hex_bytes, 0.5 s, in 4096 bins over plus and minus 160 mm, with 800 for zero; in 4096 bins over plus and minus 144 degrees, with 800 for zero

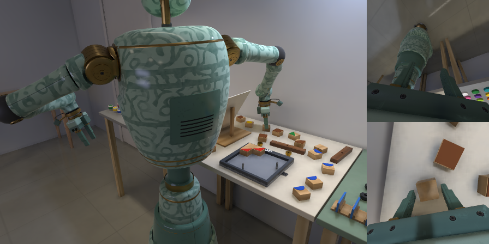R 474 591 1340, 14 99 -5, -29 -1 -96, 58. L -452 486 1003, 34 94 -2, 7 0 100, 58. Base. Camera 628, -2 38 92, 100 4 0

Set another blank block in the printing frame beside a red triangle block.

7F07FC866805801802AC780080080080080080078C800800800
